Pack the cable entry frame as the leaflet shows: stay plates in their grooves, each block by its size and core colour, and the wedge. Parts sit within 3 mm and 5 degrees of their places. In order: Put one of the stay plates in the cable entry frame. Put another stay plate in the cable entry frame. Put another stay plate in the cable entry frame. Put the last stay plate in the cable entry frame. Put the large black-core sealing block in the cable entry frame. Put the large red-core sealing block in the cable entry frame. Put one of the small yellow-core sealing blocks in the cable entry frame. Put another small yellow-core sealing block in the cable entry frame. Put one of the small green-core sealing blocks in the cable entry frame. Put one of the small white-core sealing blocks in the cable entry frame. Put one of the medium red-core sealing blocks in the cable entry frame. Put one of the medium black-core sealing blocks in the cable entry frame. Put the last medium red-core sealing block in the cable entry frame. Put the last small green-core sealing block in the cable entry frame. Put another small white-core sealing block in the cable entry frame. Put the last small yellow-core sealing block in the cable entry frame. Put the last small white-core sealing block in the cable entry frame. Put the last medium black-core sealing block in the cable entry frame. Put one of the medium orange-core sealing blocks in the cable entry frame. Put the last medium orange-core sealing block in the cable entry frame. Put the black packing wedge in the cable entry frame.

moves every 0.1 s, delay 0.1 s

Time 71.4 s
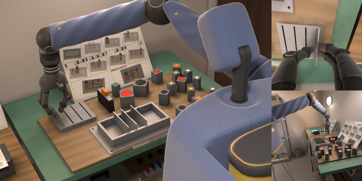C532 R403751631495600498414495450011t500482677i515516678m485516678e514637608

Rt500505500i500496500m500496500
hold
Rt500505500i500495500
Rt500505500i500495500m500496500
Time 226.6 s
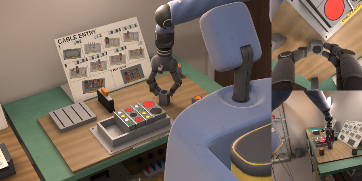C532 R515752657497600501406496533034t500472676i515528678m485528678e620629641

hold
R500496499t500524491i500481494m500481494
R500493499e499496498
R499485497
R497476495500499500500
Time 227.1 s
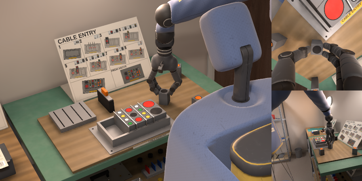C532 R515749657497600501406496533033t500472676i515528678m485528678e620626640

R492468490500496499500
R486464482500492499500e491480491
R479468473500488500500e485480491
R473475466500485500500e480483493
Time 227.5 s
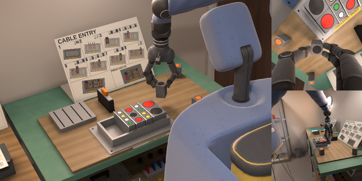C532 R510736650497600501403496522033t500472676i515528678m485528678e617618636

R470485462500484500500e474488496
R469493460500484500500e472492497
R469497460500484500500e470495497
R469498460500484500500e469496497
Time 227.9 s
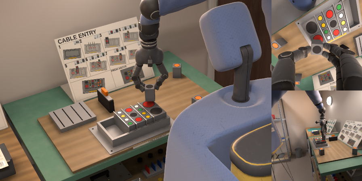C532 R495732631497600501400497495033t500472676i515528678m485528678e604613633

R469498459499484500500e468496497
R469499459499484500500e467496496
R469499460500484500500e466497495
R469499460500484500500e466497494
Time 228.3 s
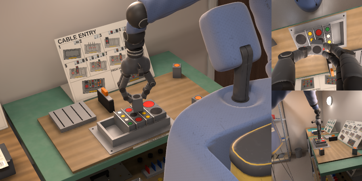C532 R483732616497600500404497473033t500472676i515528678m485528678e589610630

R469499460499484500500e467498493
R471500463499485501500e468499492
R478501471500488501500
R484501479500492500500
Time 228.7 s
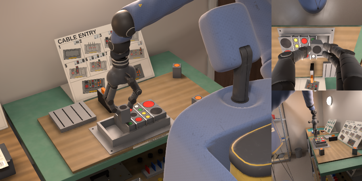C532 R472733600497600499412497453033t500472676i515528678m485528678e575608626

R492501488500496500500
R497500496
hold
hold
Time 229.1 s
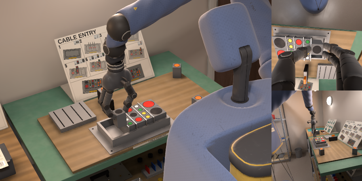C532 R470733598497600499413497450033t500472676i515528678m485528678e572608625

R499502499500500501500
R498505500
R498508500
R499510500
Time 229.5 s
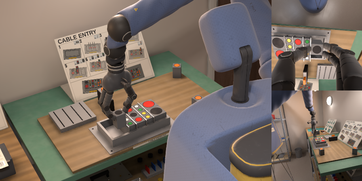C532 R469736598497600499414496450033t500472676i515528678m485528678e571610626

R501512499
R501514499501499500500
R501515499e495507503
R500514498
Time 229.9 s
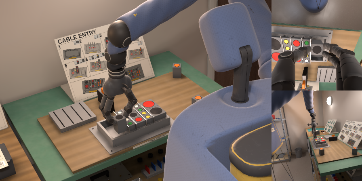C532 R470743599497600499414497449033t500472676i515528678m485528678e569613628

R500512498
R501509498
R501504498
hold
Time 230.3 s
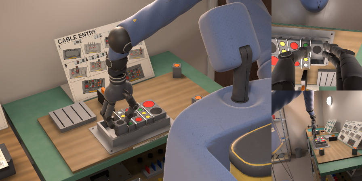C532 R470747598497600499414497449033t500472676i515528678m485528678e569616629

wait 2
R499499499t500512496i500490497m500490497
Rt500499500i500499500m500499500
Rt500499500i500501500m500501500
Rt500498500i500503500m500503500
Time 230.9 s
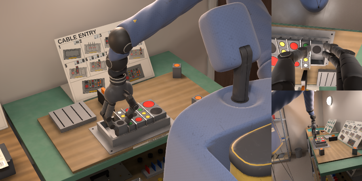C532 R470747598497600499414497449037t500470677i515529678m485529678e568616629

Rt500497500i500504500m500504500
Rt500495500i500504500m500504500
hold
hold
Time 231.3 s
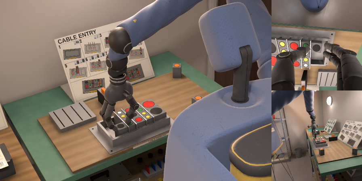C532 R470747598497600499414497449045t500465677i515534678m485533678e568616629

hold
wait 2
R508495503t500498500i500501500m500502500
R518491509
R531491516500499500500i500501500e535495506
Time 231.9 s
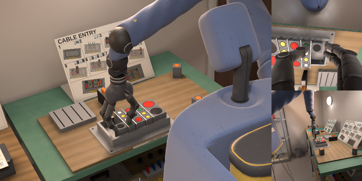C532 R474745600497600499414497449049t500463677i515535678m485535678e573615630

R541494521500498500500e543496507
R545496523500498500500e548499507
R546498523500498499500e549502507
R545499524500498499500e549503505
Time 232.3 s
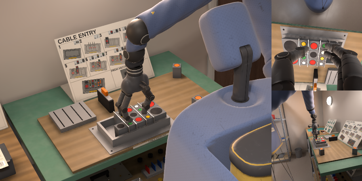C532 R493743611496600499416496447050t500463677i515535678m485535678e594613633

R545499524500498499500e549503503
R546499523500497499500e549503501
R546499524e549504500
R546498524500498499500e549505498
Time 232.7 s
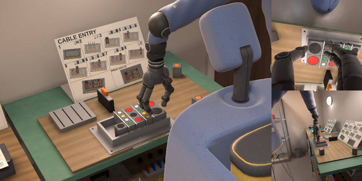C532 R513744622496600499417496444050t500463677i515535678m485535678e616614634

R546499524500498499500e548506496
R546499524500498499500e547507495
R545498524501498499500e546507493
R545499523501498499500e544509492
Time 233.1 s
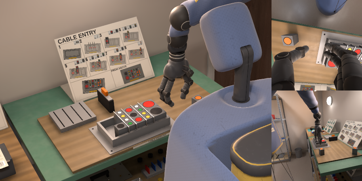C532 R531744632496600498419496441050t500463677i515535678m485535678e638617631

R543500522500498499500e541510492
R534501517500498499500e532509494
R524503512e521508496
R511501506501499499500
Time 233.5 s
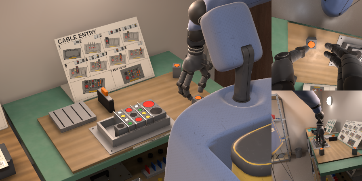C532 R549745642497600498421496439050t500463677i515535678m485535678e652621629

R502499501
hold
hold
R501507497500502500500e504514506
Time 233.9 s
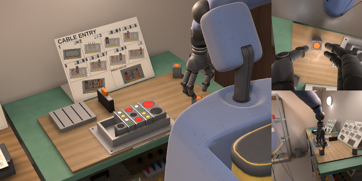C532 R549745643497600498421497438050t500463677i515535678m485535678e653621628

R501516496500503500500e506527512
R500517497e504524511
R499511498
hold
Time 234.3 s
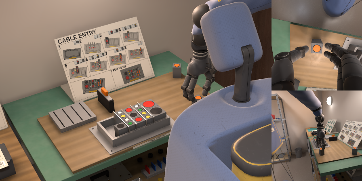C532 R550751642497600498420496440050t500463677i515535678m485535678e654628632

hold
hold
R500499499
hold
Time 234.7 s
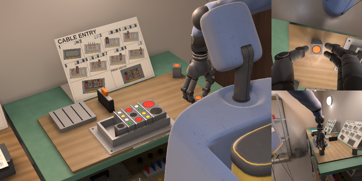C532 R550751642497600498420497440050t500463677i515535678m485535678e654628632

hold
Rt500505500i500495500m500495500
hold
Rt500505500i500495500m500495500
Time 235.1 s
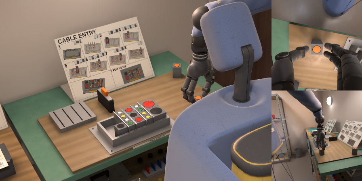C532 R550752642497600498420497440043t500466677i515532678m485532678e654628632

Rt500505500i500495500m500495500
Rt500505500i500495500m500495500
Rt500501500i500499500m500495500
Rt500508497i500494498m500494498
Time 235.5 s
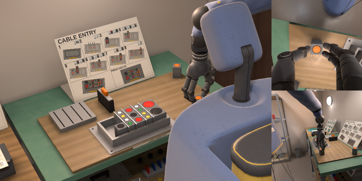C532 R549752642497600498420497440037t500469677i515529678m485529678e654628632

Rt500517494i500487496m500488496
Rt500525491i500482494m500482494
hold
Ri500481494m500482494
R500496499m500481494
R499489498
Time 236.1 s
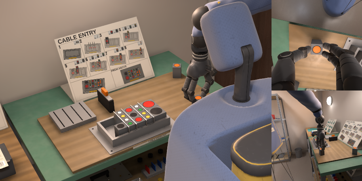C532 R550751642497600498420497440033t500472676i515527678m485528678e654628632

R497480498
R491471495
R481464491500501500500e488481495
R469466487e476478498
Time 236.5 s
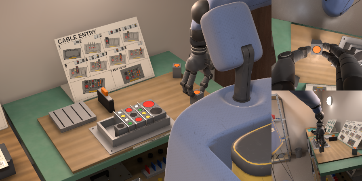C532 R544738640497600498419496441033t500472676i515527678m485528678e652623630

R459474483500502499500e465480502
R454484481500503499500e459487506
R451492480500502500500e457492508
R451496480500502501500e456495508
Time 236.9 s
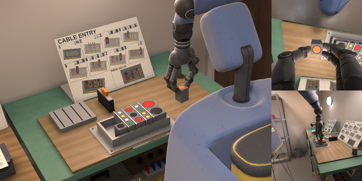C532 R527733633498600499418497443033t500472676i515527678m485528678e633615631

R452498480500502501500e455497507
R451498479500502501500e454498506
R451499479500502500500e453499505
R451498479500502501500e453500503
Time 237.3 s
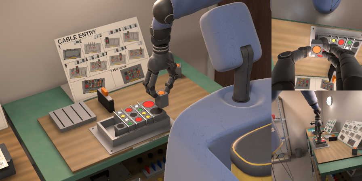C532 R505733624498600499416497446033t500472676i515527678m485528678e611612633

R451499479500502501500e454501501
R451498480500502501500e453502499
R451499479500502500500e453503498
R452499479500502501500e454503496
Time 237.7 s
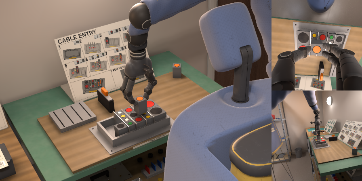C532 R481733614498600499414497449033t500472676i515527678m485528678e589612632

R454499480500502501500e456503495
R459498483500502501500e462504495
R467498486e469504495
R479499491500501501500e481504497
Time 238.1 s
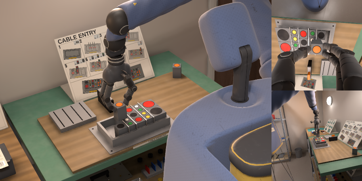C532 R466733608498600499413497451033t500472676i515527678m485528678e572612628

R491499495
hold
hold
hold
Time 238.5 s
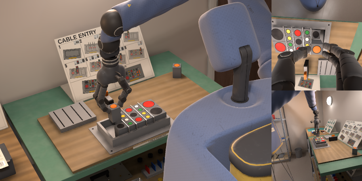C532 R464733607497600498413496452033t500472676i515527678m485528678e570613628

R499502500
R498506501500499501500
R499508501
R500509500
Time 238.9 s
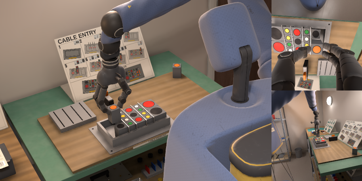C532 R464736608496600498413496451033t500472676i515527678m485528678e570615629

R500512499
R501516499
R501517498
R501514497
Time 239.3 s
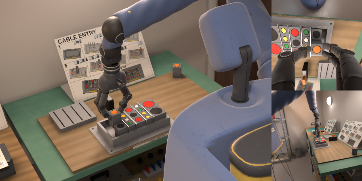C532 R464743608496600498413496451033t500472676i515527678m485528678e569619631

R501509496e499504502
R502505495e500502501
R501502497
R500502499
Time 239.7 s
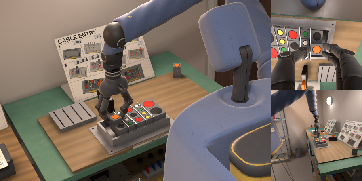C532 R465746607496600498413495451033t500472676i515527678m485528678e568620632

hold
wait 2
Rt500517494i500486496m500486496
Rt500506499i500495499m500495499
Rt500499500i500501500m500501500
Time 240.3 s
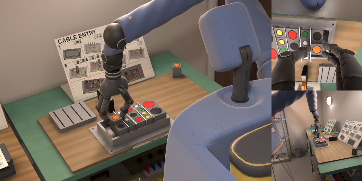C532 R465746607496600498413495451034t500471676i515528678m485528678e568621632

Rt500498500i500502500m500502500
Rt500497500i500503500m500503500
Rt500497500i500504500m500504500
Rt500497500i500504500m500504500
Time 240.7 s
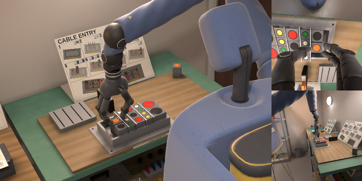C532 R465746607496600498413495451040t500468676i515530678m485530678e568621632

Rt500497500
hold
hold
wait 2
R504494506501501500500t500498500i500502500m500502500
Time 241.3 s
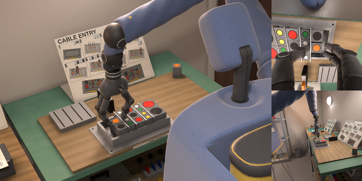C532 R465746607496600498413495451046t500465677i515534678m485534678e568621632

R510489515501503500500
R518491527500505500500
R525496538500507500500e532503509
R529499544500508500500e534504509
